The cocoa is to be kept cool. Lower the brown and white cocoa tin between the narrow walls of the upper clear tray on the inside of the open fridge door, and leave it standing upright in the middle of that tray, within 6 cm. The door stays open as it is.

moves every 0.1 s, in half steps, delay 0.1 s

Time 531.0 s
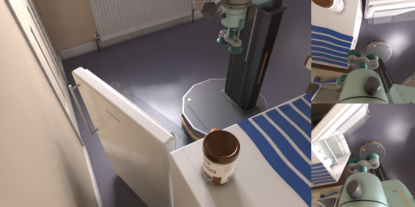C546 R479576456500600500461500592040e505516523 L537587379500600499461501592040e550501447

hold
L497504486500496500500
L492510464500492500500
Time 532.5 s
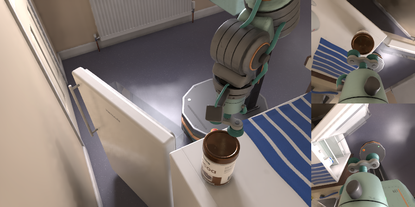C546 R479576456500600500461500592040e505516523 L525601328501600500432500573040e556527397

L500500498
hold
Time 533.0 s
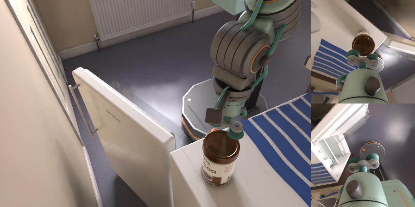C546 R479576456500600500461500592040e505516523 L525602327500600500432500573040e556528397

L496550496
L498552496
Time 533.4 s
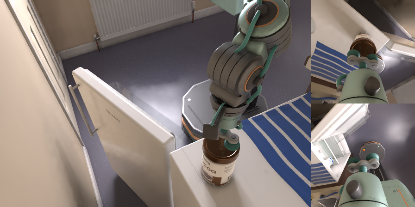C546 R479576456500600500461500592040e505516523 L524613326501600500432500573000e553533394

L502516502
L500512502
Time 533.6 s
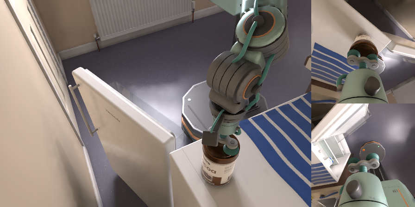C546 R479576456500600500461500592040e505516523 L524615326500600500432500573000e553534394

hold
hold
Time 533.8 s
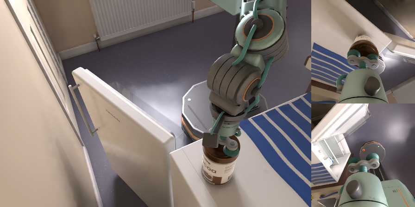C546 R479576456500600500461500592040e505516523 L524615327500600499432501573000e553534394

hold
L500496500
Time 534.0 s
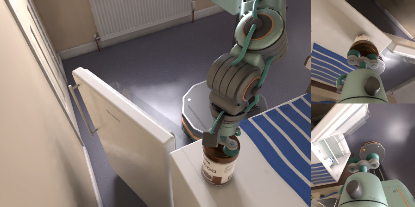C546 R479576456500600500461500592040e505516523 L524615327500600500432501573000e553534394

L500486500
L498470500
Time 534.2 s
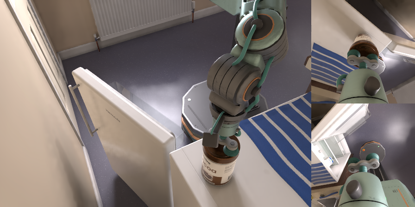C546 R479576456500600500461500592040e505516523 L524615327500600500432500573000e553533394

L500462502
L502468502
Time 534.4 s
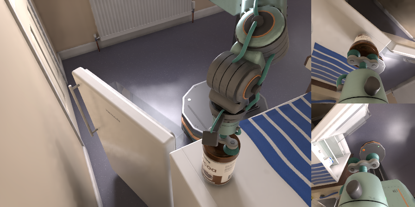C546 R479576456500600500461500592040e505516523 L524612326500600500432501573000e554532395

L500480500
hold
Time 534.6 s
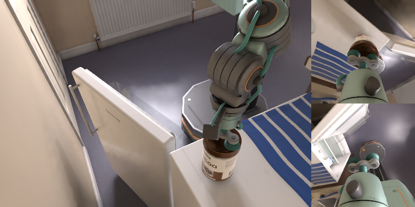C546 R479576456500600500461500592040e505516523 L524609327500600499432501573000e554531395

L500498500
hold
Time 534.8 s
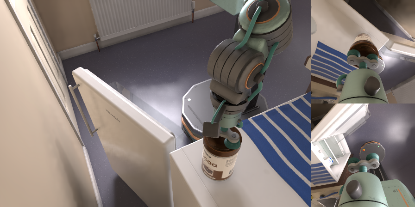C546 R479576456500600500461500592040e505516523 L524609326500600500432501573000e554531395

hold
hold
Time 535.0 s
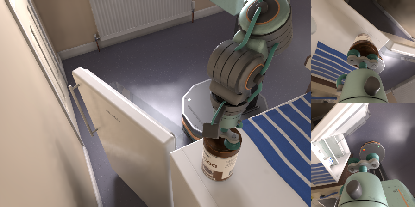C546 R479576456500600500461500592040e505516523 L524609327500600500432501573000e554531395

hold
L493498516
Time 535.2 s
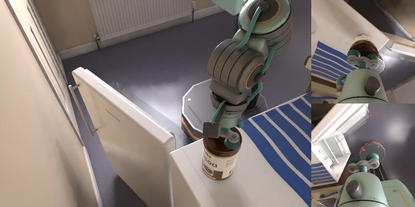C546 R479576456500600500461500592040e505516523 L524609327500600500432501573000e554531395

L486498537
L476496562
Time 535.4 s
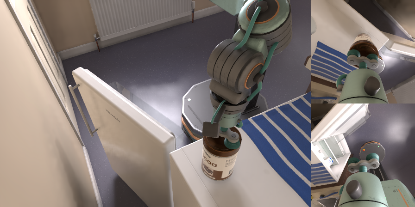C546 R479576456500600500461500592040e505516523 L523609329500600500432500573000e552529398

L469494580
L463494592
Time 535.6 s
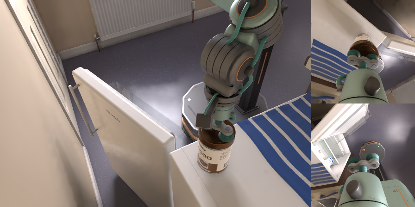C546 R479576456500600500461500592040e505516523 L520609336500600499432501573000e549524405

L460496599
R500500500 L460498601e466470574
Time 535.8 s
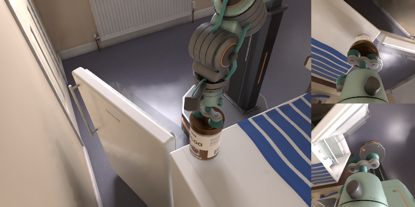C546 R479576456500600500461500592040e505516523 L516609347500600499432501573000e545520413

L460496601e468474574
L460496601
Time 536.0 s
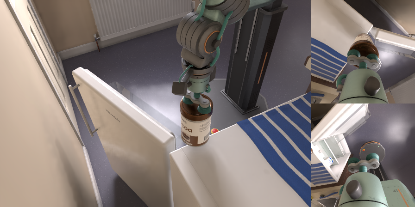C546 R479576456500600500461500592040e505516523 L511609358500600499432501573000e541517421

L458498603
L456500601
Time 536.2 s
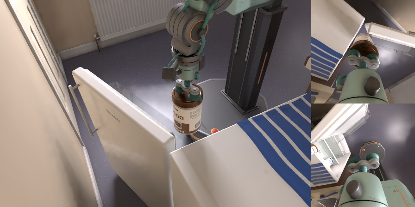C546 R479576456500600500461500592040e505516523 L507609369500600499432501573000e539515429

L456502599
L449510595
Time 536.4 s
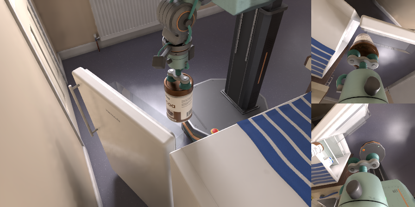C546 R479576456500600500461500592040e505516523 L502609380500600499432501573000e537513436

L445522589
L439534580
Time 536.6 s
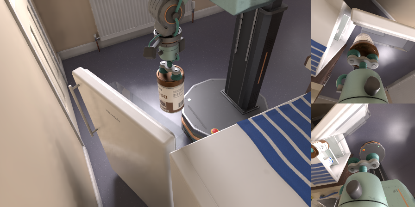C546 R479576456500600500461500592040e505516523 L496611390500600499432501573000e535514442

L434544572
L432550568
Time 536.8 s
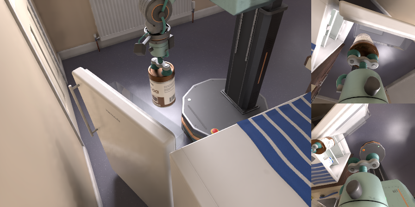C546 R479576456500600500461500592040e505516523 L489615399501600499432501573000e531517445

L432550564
L432552562
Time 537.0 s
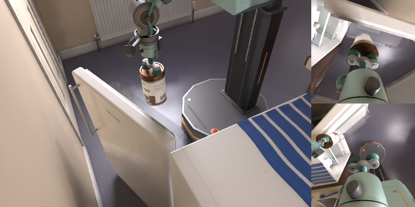C546 R479576456500600500461500592040e505516523 L481621406501600500432501573000e527521447

L436554562e472540496
L447562549e479538475
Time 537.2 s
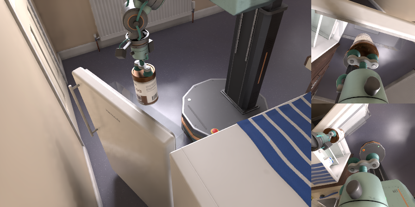C546 R479576456500600500461500592040e505516523 L474628413501600499432501573000e523526447

L462566534e480542467
L479554517e484536471
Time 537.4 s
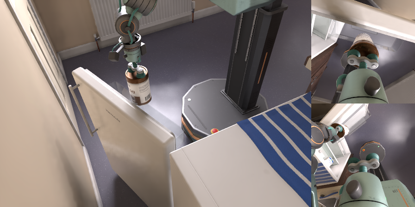C546 R479576456500600500461500592040e505516523 L468635418500600500432501573000e521531443

L492536506e489524481
L498518502
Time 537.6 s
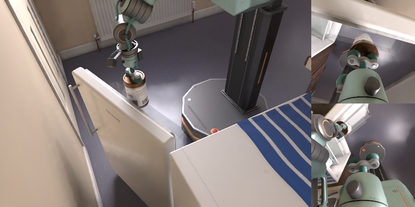C546 R479576456500600500461500592040e505516523 L466641419500600500432500573000e519534441

L500506500
L502500500
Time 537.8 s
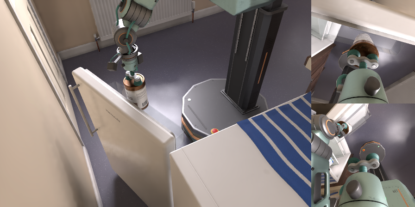C546 R479576456500600500461500592040e505515523 L466642420500600500432500573000e519535441

hold
hold
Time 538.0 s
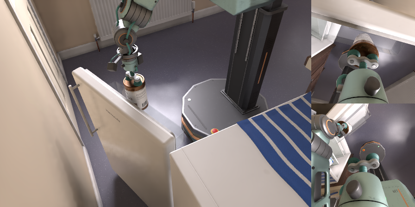C546 R479576456500600500461500592040e505515523 L466643420500600500432500573000e519535441

hold
L496510494
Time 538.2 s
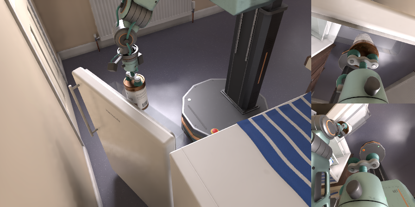C546 R479576456500600500461500592040e505515523 L466643419500600500432500573000e519535441

L491526490
L494542492
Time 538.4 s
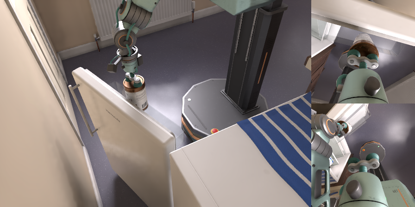C546 R479576456500600500461500592040e505515523 L465646419500600500432500573000e518537440

L496550496
L500554500
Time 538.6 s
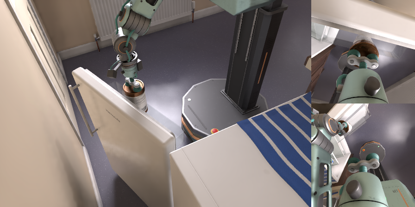C546 R479576456500600500461500592040e505515523 L465651418500600500432500573000e516542439

L502552500
L502548500
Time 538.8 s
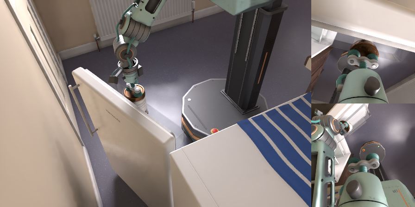C546 R479576456500600500461500592040e505515523 L465657418500600500432500573000e514546438

L500542500
L502530502
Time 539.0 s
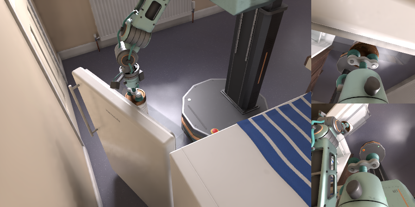C546 R479576456500600500461500592040e505515523 L465662418500600500432500573000e513550438

L502518502
L500510500
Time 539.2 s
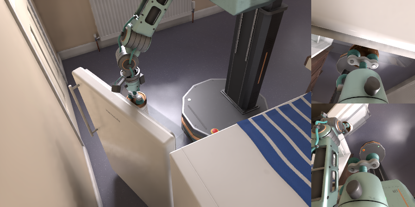C546 R479576456500600500461500592040e505515523 L465665418500600500432500573000e513552437

L500506500
hold
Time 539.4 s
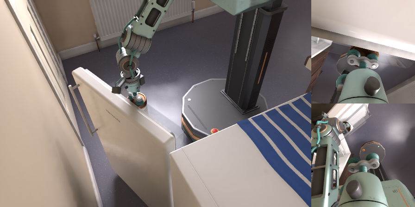C546 R479576456500600500461500592040e505515523 L465666418500600500432500573000e512553437

hold
L500502502
hold
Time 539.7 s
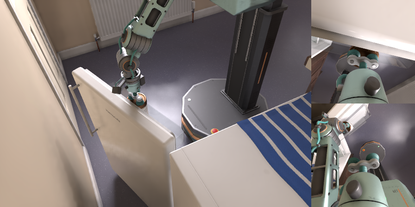C546 R479576456500600500461500592040e505515523 L465666418500600500432500573000e512553437

L500504502500500500530
hold
hold
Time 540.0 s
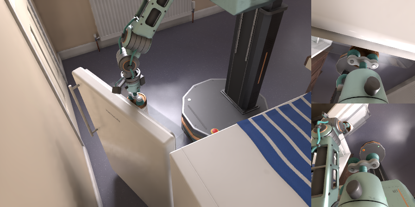C546 R479576456500600500461500592040e505515523 L465666418500600499432500573000e512553437

L500502500
hold
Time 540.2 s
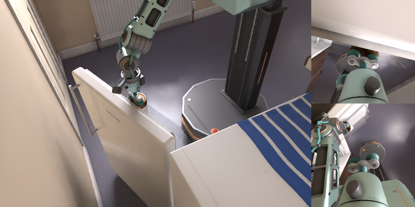C546 R479576456500600500461500592040e505516523 L465666418500600500432500573040e512553437

hold
hold
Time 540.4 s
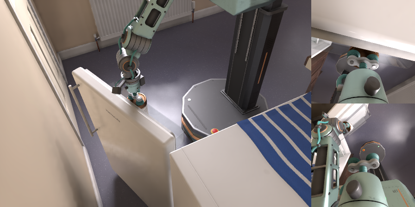C546 R479576456500600500461500592040e505515523 L465666418500600500432500573040e512553437

hold
L500494500
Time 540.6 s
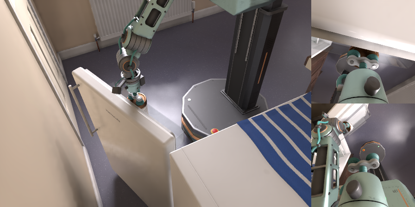C546 R479576456500600500461500592040e505515523 L465666418500600500432500573040e512553437

L500480502
L502462502
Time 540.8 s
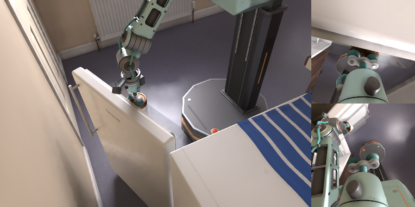C546 R479576456500600500461500592040e505515523 L465665418500600500432500573040e513551437

L506438506
L511418511
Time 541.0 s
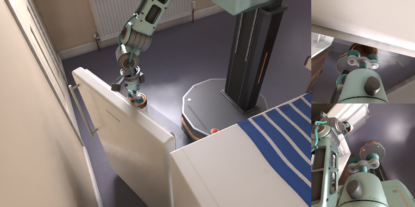C546 R479576456500600500461500592040e505515523 L465660418500600500432500573040e514546438

L517410517
L521418521
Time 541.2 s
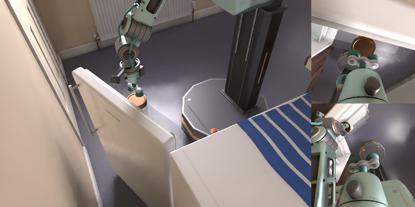C546 R479576456500600500461500592040e505515523 L467650420500600500432500573040e518537440

L517438519
L513462513
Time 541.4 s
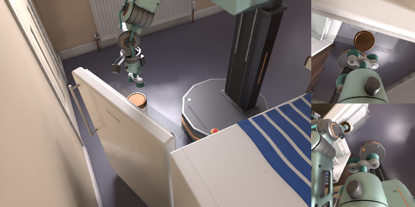C546 R479576456500600500461500592040e505515523 L469642422499600499432500573040e521531443

L506482506
L502492502
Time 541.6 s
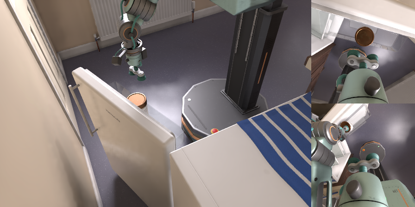C546 R479576456500600500461500592040e505515523 L470639423500600499432500573040e522529443

hold
hold
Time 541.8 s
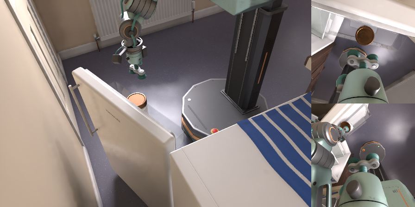C546 R479576456500600500461500592040e505515523 L470638423500600500432500573040e522529443

hold
hold
